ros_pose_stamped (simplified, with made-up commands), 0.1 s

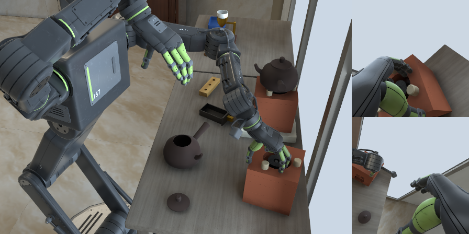R 353 -80 503, 0 0 -100, 100 0 0, 96, tips 15 -12 123, 21 106 124, 4 106 125, -13 107 122, -28 104 102. L 602 63 168, 0 2 -100, -99 -13 0, 79, tips 15 0 124, 24 -94 125, 6 -94 125, -10 -40 65, -21 -39 58. Base. Camera 729 -787 984, -35 71 -62, 90 44 0
right_pose: {position: {x: 0.3527, y: -0.0799, z: 0.5035}, orientation: {x: -0.707, y: -0.707, z: 0.001, w: 0.000}}
right_gripper: {position: 0.0960}
right_thumb: {thumb_x: 0.0150, thumb_y: -0.0120, thumb_z: 0.1231}
right_index: {index_x: 0.0211, index_y: 0.1056, index_z: 0.1242}
right_middle: {middle_x: 0.0040, middle_y: 0.1063, middle_z: 0.1253}
right_ring: {ring_x: -0.0125, ring_y: 0.1067, ring_z: 0.1216}
right_little: {little_x: -0.0281, little_y: 0.1044, little_z: 0.1022}
left_pose: {position: {x: 0.6021, y: 0.0629, z: 0.1685}, orientation: {x: -0.752, y: 0.659, z: 0.006, w: 0.006}}
left_gripper: {position: 0.0795}
left_thumb: {thumb_x: 0.0145, thumb_y: 0.0002, thumb_z: 0.1243}
left_index: {index_x: 0.0235, index_y: -0.0943, index_z: 0.1254}
left_middle: {middle_x: 0.0062, middle_y: -0.0942, middle_z: 0.1255}
left_ring: {ring_x: -0.0101, ring_y: -0.0398, ring_z: 0.0646}
left_little: {little_x: -0.0215, little_y: -0.0391, little_z: 0.0582}
base: {forward: 0.0000, left: 0.0000, turn_left: 0.000}

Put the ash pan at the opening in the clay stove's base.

left_pose: {position: {x: 0.6021, y: 0.0630, z: 0.1709}, orientation: {x: -0.752, y: 0.659, z: 0.006, w: 0.006}}
left_gripper: {position: 0.0796}
left_thumb: {thumb_x: 0.0146, thumb_y: 0.0008, thumb_z: 0.1242}
left_index: {index_x: 0.0237, index_y: -0.0937, index_z: 0.1253}
left_middle: {middle_x: 0.0061, middle_y: -0.0939, middle_z: 0.1253}
left_ring: {ring_x: -0.0103, ring_y: -0.0398, ring_z: 0.0650}
left_little: {little_x: -0.0215, little_y: -0.0392, little_z: 0.0593}
base: {forward: 0.0001, left: 0.0001, turn_left: 0.000}
